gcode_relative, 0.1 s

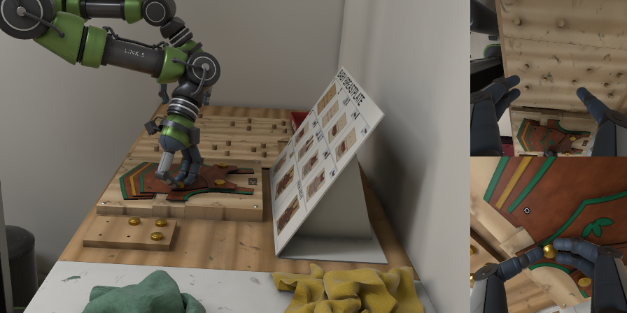R 419 -206 9, 1 0 -100, 53 85 0, 13, tips 0 -15 129, 12 15 130, -12 16 131. L 419 167 103, -1 -1 -100, 100 -8 -1, 89, tips 0 53 145, 12 -52 147, -12 -53 147. Base. Camera 465 -1261 453, 6 94 -33, 100 -5 4

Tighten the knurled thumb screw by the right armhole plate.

T1 G91 G1 X0.0 Y1.1 Z0.0 A0.2 B-0.6 C-12.0 S0.0
T2 G91 G1 X0.0 Y0.0 Z0.0 A0.0 B0.0 C0.0 S89.0
